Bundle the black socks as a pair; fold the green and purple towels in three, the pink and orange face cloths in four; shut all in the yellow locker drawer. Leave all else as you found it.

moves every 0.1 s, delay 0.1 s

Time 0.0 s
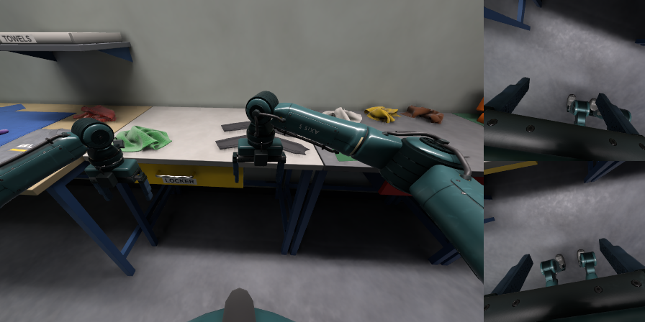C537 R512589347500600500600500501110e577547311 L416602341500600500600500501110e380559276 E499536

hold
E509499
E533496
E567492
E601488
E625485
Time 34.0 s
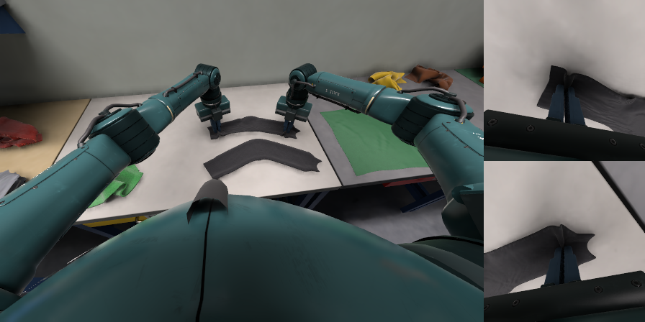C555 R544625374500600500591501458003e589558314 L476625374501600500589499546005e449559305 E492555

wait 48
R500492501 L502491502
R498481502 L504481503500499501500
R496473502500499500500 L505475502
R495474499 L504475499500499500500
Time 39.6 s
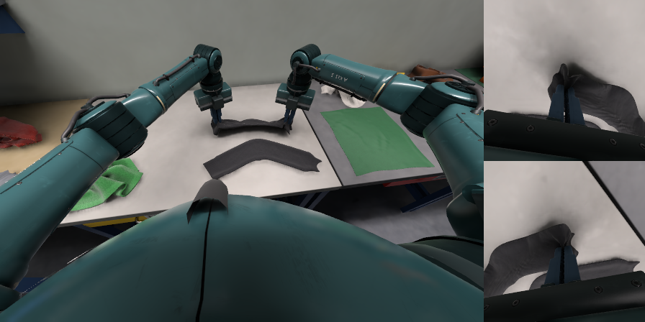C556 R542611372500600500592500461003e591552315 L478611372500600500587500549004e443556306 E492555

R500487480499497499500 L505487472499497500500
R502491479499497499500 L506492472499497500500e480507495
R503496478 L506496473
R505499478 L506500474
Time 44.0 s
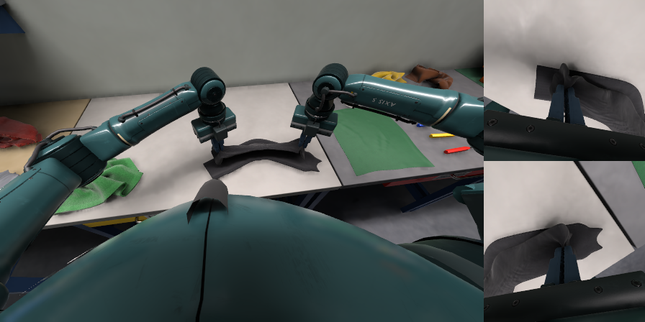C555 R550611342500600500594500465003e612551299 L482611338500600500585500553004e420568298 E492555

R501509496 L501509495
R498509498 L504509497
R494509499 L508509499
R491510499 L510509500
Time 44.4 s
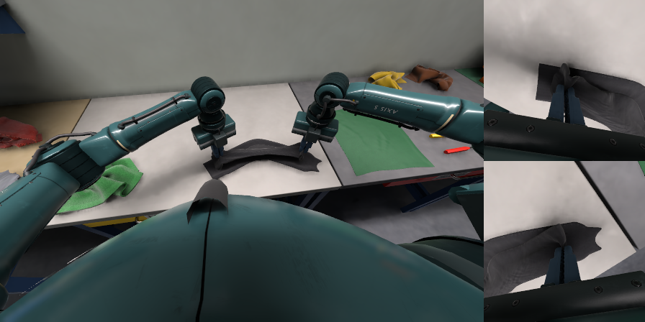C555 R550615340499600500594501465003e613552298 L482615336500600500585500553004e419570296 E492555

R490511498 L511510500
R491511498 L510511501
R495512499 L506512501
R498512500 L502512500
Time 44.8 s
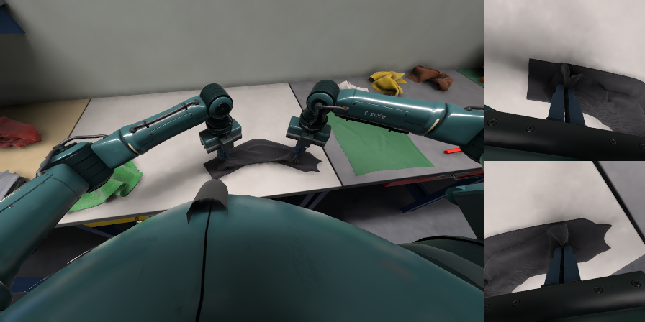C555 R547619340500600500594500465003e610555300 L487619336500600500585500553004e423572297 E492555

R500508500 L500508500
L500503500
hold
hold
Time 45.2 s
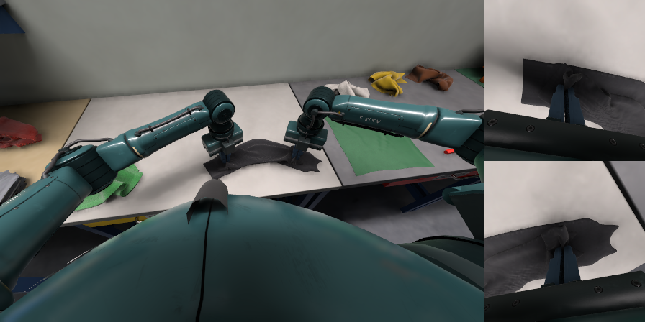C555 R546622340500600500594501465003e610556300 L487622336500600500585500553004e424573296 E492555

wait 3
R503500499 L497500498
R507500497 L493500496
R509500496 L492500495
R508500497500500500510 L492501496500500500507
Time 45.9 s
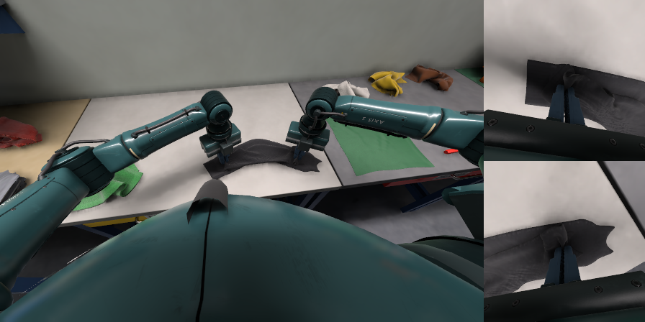C555 R548622339500600500594500465003e611556299 L485622335500600500585500553004e422574295 E492555

R506500498500500500508 L494501497
R505500498500500500513 L495501497500500500516
R505500498 L496500497
R504500498500500500522 L496500498500500500514
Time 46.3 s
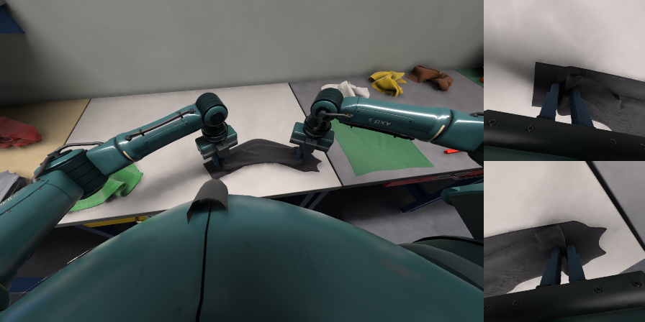C555 R551622338499600500594501465016e613555297 L483622334500600500585500553023e419574294 E492555

R504500499 L496500498
R504501499500500500515 L496500498499500500513
R504501499 L497500498
R504500498500500500511 L497500498500500500511
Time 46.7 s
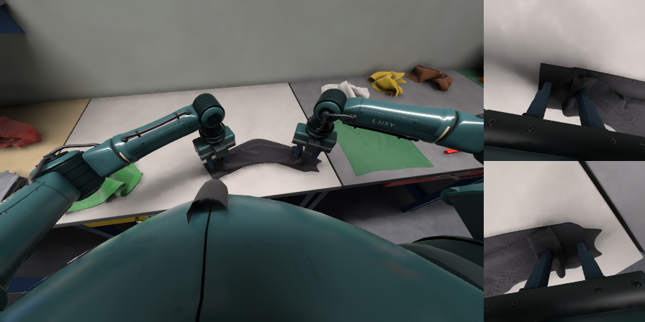C555 R552622337499600500594501465045e614554296 L481622333500600499585500553044e418574293 E492555

R504499498 L496500498
R505498498500500500507 L495498497500500500507
R506494498 L494494497
R507490497 L494490496
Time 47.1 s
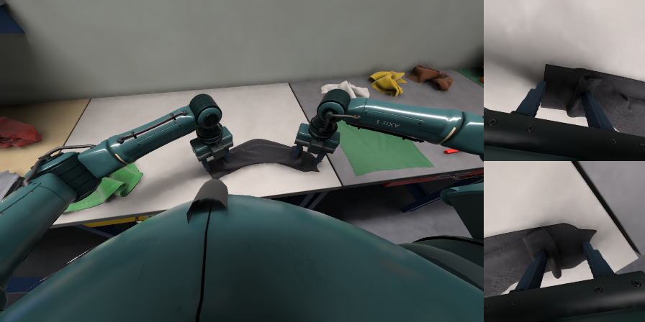C555 R554622337499600500594501465060e615554294 L480622332500600499585500552060e416575293 E492555

R505485498 L495486497
R504482498 L497482498
R503478499 L498477499e496487505
R502477499 L498476499e495483507
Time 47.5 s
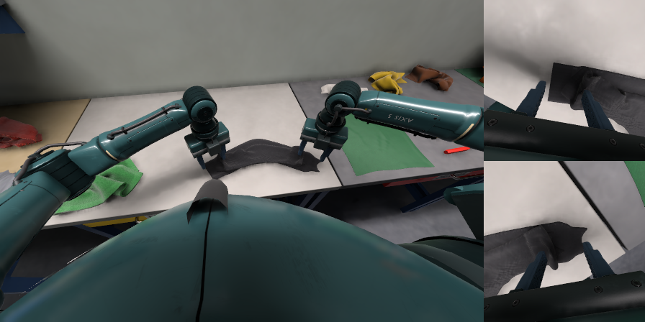C555 R557615336499600500594501465060e618551292 L478615331500600499585500553060e414573293 E492555

R501484500 L498484499e496487505
R500494500
hold
hold
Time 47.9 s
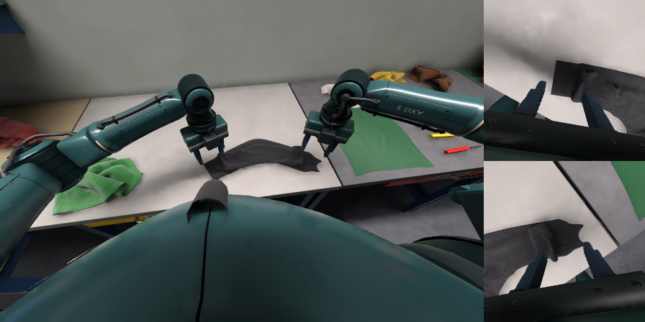C555 R557610336499600500594501465060e618549292 L477610330500600499585500553060e412568295 E492555

R504503499500500500494 L490494496500500500495e489494497
R507506499501501501487 L479488492500500500490e477484495
R508508498501501502500 L472486490e471483491
R507508498501501502494 L472487490500500500495
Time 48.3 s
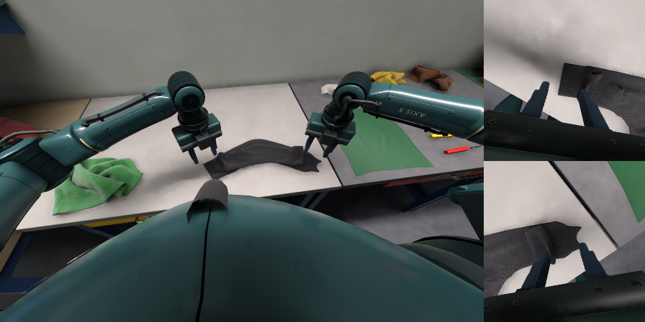C555 R559611336498600501593502464047e619549291 L472607328500600500585500553050e408565294 E492555

R507508499500501502500 L473488490
R505508499501501502494 L473488490500499500495
R504509499501501502500 L472489491
R502509500501501502500 L471490491
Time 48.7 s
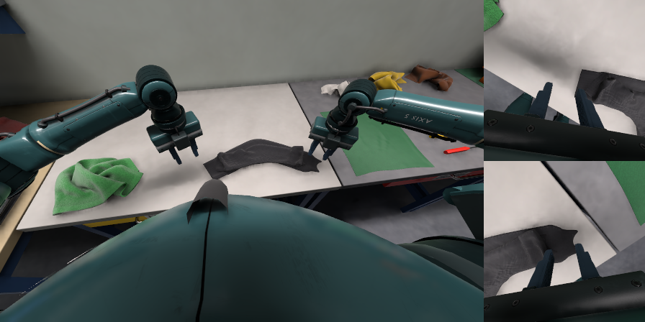C555 R561615335495600502593505463036e621549287 L460602324500600500585500553040e397562288 E492555

R501509501 L471491491
R500509500 L471491491
R500510500 L470492491
R500510500 L471492492
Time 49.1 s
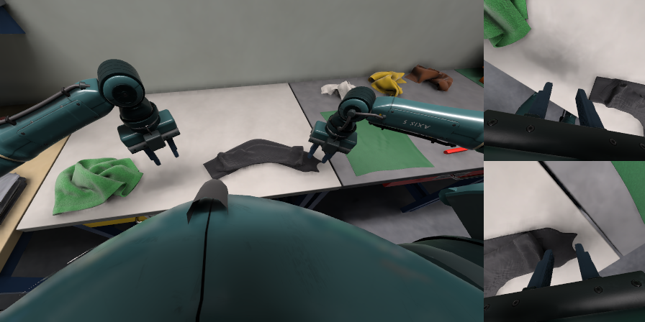C555 R561619335494600503592507462036e622550286 L448598320500600500585500553040e388559280 E492555

R500511500 L470493492
R500510500 L472494493
R500507500 L481497495
hold
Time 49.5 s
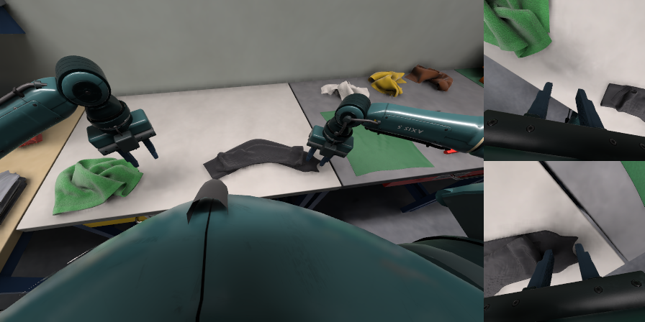C555 R561623335494600503592507462036e622552286 L436595317500600500584500553040e380556271 E492555

hold
hold
L500499500
R500501500
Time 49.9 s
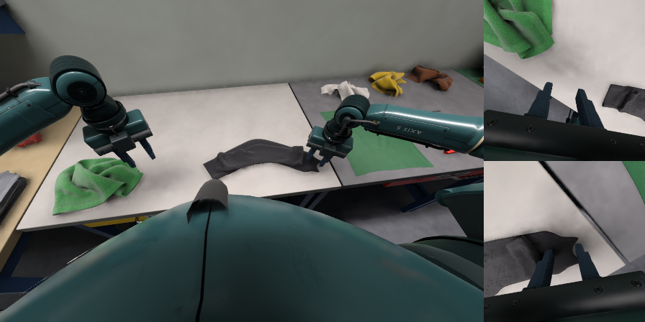C555 R561623335494600503592507462036e621552287 L436595317500600500585500553040e379556270 E492555

R500502500
R500504500
R500504500
R500503500
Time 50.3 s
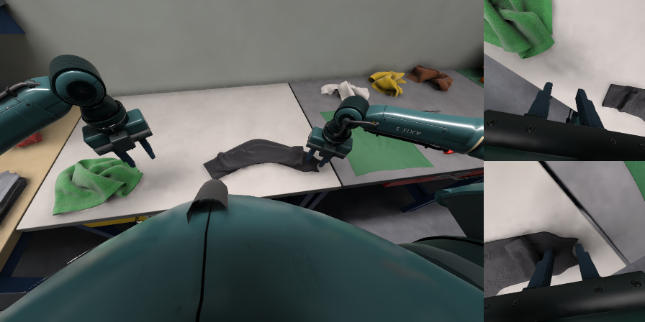C555 R561624335494600503592507462036e621552287 L436595317500600500585500553040e379556270 E492555

R499503500
R499503500
R500503500
R500504500
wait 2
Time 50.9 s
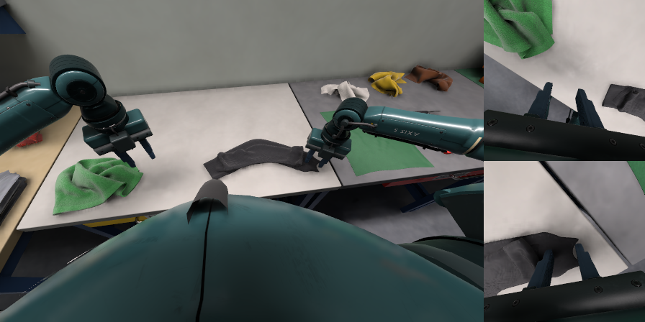C555 R561625335494600503592506462036e621553287 L436595317500600500585500553040e379556270 E492555

R500503500
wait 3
R500503500499500501490
R500503500499500501490
R500503500500500500490
R499503499500500500497
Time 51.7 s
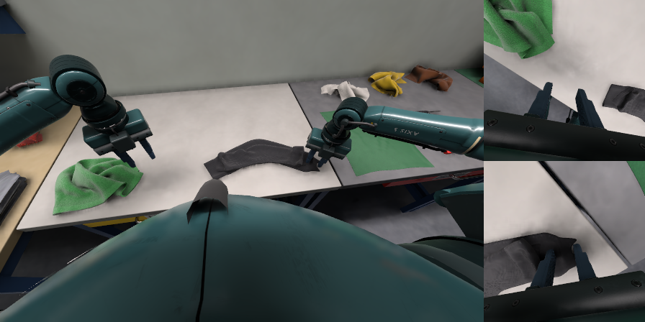C555 R561625335494600502592506462026e621553287 L436595317500600500585500553040e379556270 E492555

hold
hold
R500503499500500501490
hold
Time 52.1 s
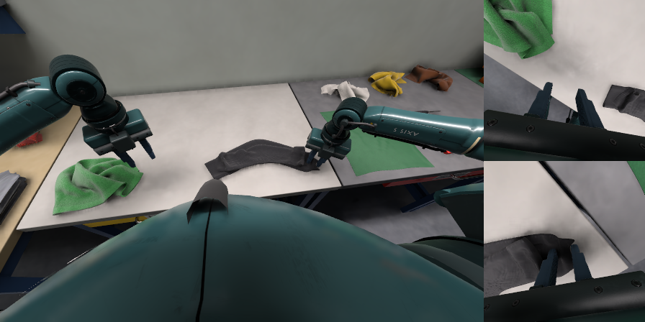C555 R561625335494600503592506462023e621553287 L436595317500600500585500553040e379556270 E492555

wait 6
R500504499
hold
R500503499499500500497
R500503499499500500493
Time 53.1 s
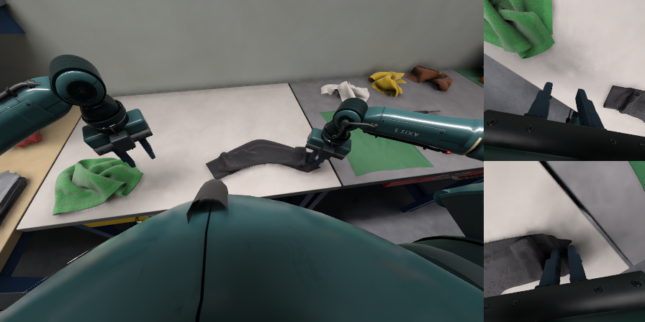C555 R561625335493600503592507462013e621553287 L436595317500600500585500553040e379556270 E492555

hold
R501503499499500499509
hold
hold
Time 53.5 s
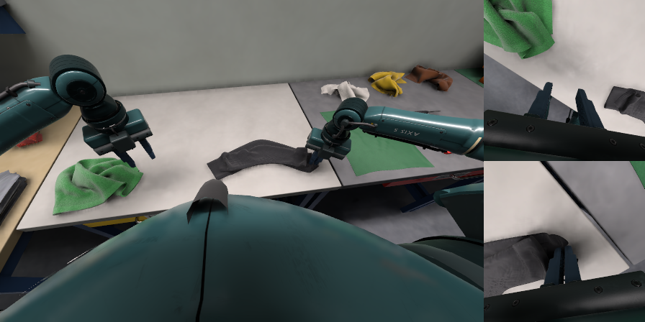C555 R561625335494600503592507462007e621553287 L436595317500600500585500553040e379556270 E492555

hold
hold
R500504500500500500494
R500503500500500500494
R501503499500500500495
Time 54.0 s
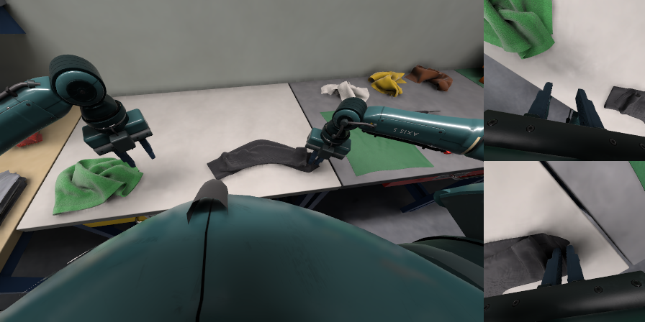C555 R561625336494600503592507462005e621553287 L436595317500600500585500553040e379556270 E492555

hold
R501504499
hold
R501503499
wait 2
R501504499
